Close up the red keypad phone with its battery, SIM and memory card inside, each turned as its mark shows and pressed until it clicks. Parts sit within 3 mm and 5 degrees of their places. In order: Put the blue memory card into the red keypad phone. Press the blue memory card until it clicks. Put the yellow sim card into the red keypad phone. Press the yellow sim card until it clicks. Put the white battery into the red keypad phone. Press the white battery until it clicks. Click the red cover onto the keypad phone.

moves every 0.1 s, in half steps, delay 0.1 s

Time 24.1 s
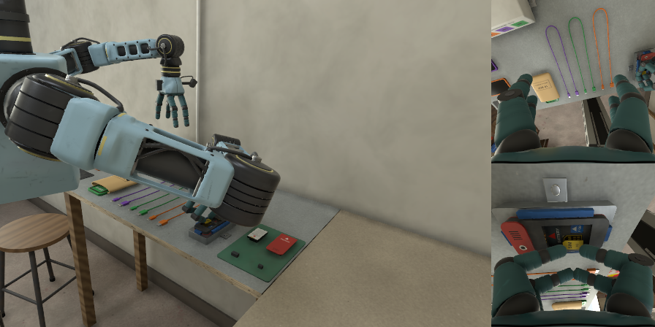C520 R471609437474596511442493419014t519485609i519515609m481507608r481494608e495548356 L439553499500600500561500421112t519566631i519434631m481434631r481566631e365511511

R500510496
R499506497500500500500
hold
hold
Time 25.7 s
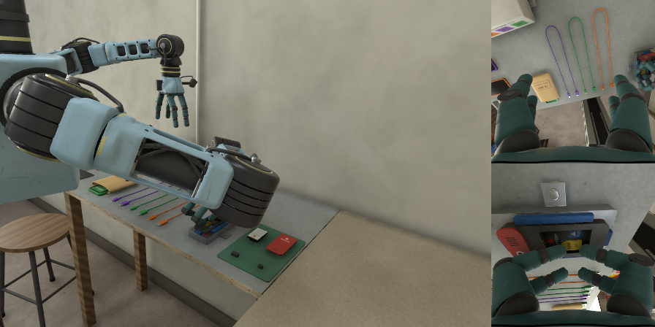C520 R471610437474596510442493419016t519483609i519516609m481515609r481484609e495548355 L439553499500600500561500421112t519566631i519434631m481434631r481566631e365511511

R498494499t500499500
R498492499t500502500i500501500
hold
hold
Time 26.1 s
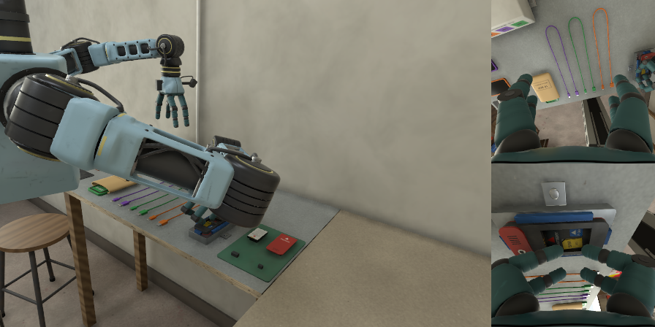C520 R471609437474596510442493419020t519481609i519518609m481517609r481483609e495548355 L439553499500600500561500421112t519566631i519434631m481434631r481566631e365511511

hold
hold
R502500501499500482500i500499500m500499500r500501500
R507502505498500464500t500504498i500493496m500493496r500507496
R509504508496500448500t500503500i500497500m500497500r500503500
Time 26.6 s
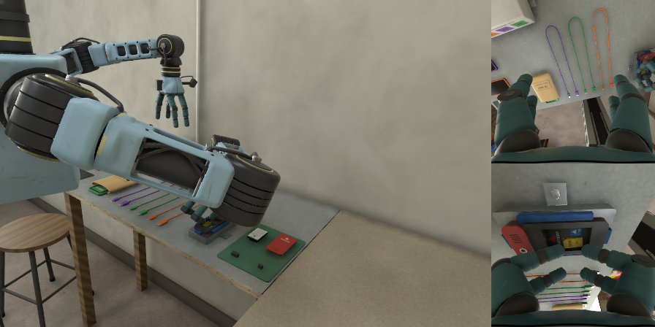C520 R471609437480598510441496419017t519483608i519516609m481516608r481484609e495547356 L439553499500600500561500421112t519566631i519434631m481434631r481566631e365511511

R511504511496500444500t500505497i500492495m500492495r500508495
R507504509497500457500t500499501i500501501m500501501r500499501
R503506503t500500502i500501502m500502502r500498502
R502508501t500499502m500503503
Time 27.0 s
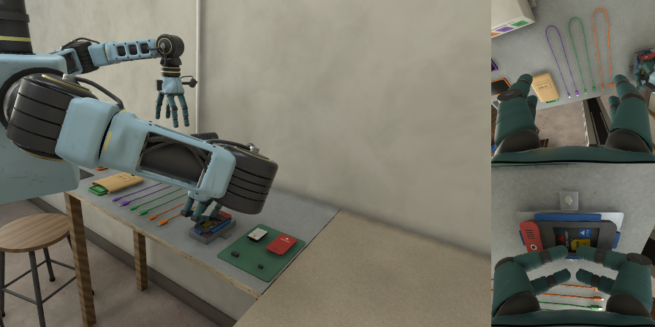C520 R473610438503600508442508419010t519486608i519512607m481512607r481488607e495546361 L439553499500600500561500421112t519566631i519434631m481434631r481566631e365511511

R499508497502500496500
R499508497
R499508497501502498500
R501506498500506500500
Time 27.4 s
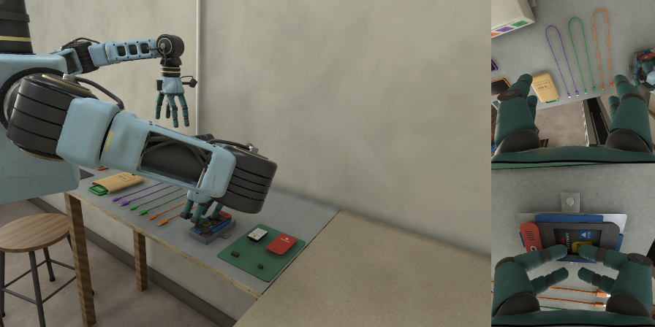C520 R473611439506599509442510419012t519485609i519514609m481514609r481486609e495546362 L439553499500600500561500421112t519566631i519434631m481434631r481566631e365511511

R503504499500512500500
R504502502500518500500i500501501
R504502502500520500500
R503508499i500502502
